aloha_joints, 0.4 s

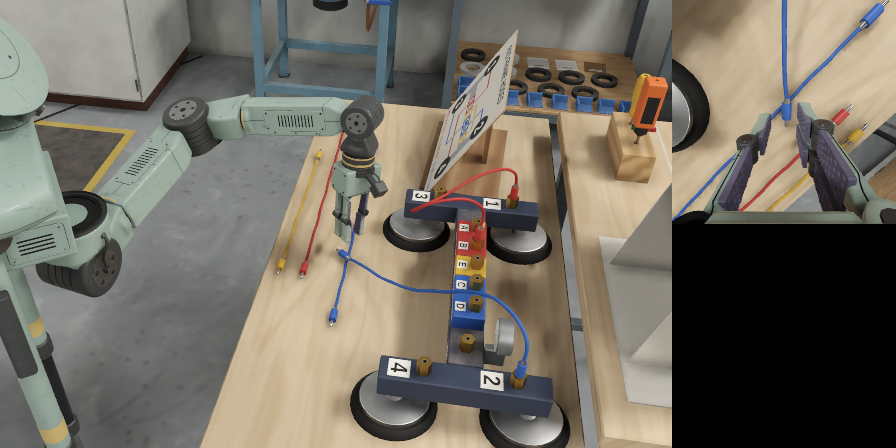R joints -43 103 80 86 69 102 34, 749 -34 81, -11 -9 -99, -98 -15 13, 28. Torso joints 539. Base. Camera 208 -1067 1023, 34 70 -62, 90 -43 1
[-0.752, 1.802, 1.388, 1.497, 1.201, 1.780, 0.593, 0.24, 0.539, 0.000, 0.000, 0.000]

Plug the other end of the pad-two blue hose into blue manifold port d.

[-0.827, 1.776, 1.415, 1.716, 1.320, 1.635, 0.479, 0.24, 0.539, 0.000, 0.000, 0.000]
